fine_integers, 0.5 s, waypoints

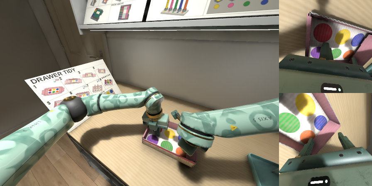R 472 -155 857, 37 -32 -87, 66 -57 49, 81. L 512 -15 815, -3 -21 -98, -22 -95 22, 0. Base. Camera 223 19 1238, 82 17 -55, 21 -98 0
47216,-15508,85730,24213,11041,2901,8089,51172,-1454,81452,29042,-3323,-122,0,0,0,0

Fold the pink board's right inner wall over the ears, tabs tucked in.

47058,-14819,85270,22878,14613,3641,8087,51140,-1473,80955,29068,-3425,-144,10,-2,-9,1
